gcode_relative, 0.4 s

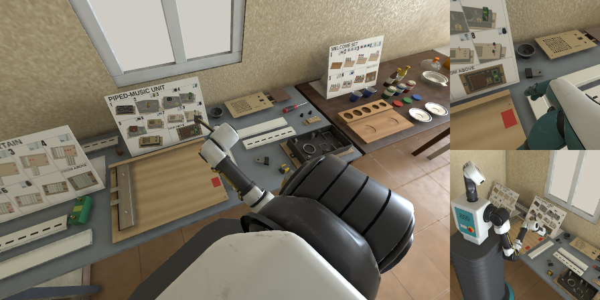R 453 -319 925, 37 34 -86, 47 -87 -14, 96, tips 15 -12 123, 23 106 124, 6 106 125, -10 40 66, -21 39 60. Base. Head -42 54. Camera 45 -53 1542, 44 -39 -81, -67 -74 0

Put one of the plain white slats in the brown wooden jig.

G91 G1 X-31.2 Y-43.6 Z18.6 A-18.2 B8.7 C1.9 S96.0
